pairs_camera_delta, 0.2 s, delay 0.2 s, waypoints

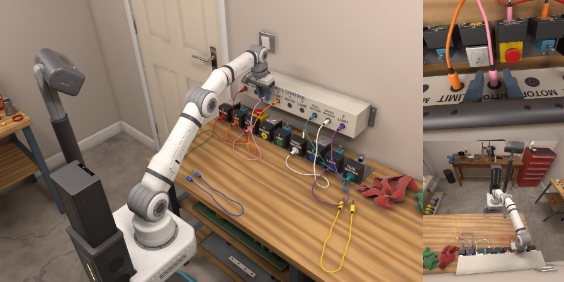R 237 -199 1792, 21 72 66, -70 -37 62, 30. Base. Camera 1110, -9 -80 -59

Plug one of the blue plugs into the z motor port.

position x=-12 y=-9 z=-18 rotation rx=+0.5 ry=+0.5 rz=+0.0 | base forward=+0 left=+0 turn_left=+0.0
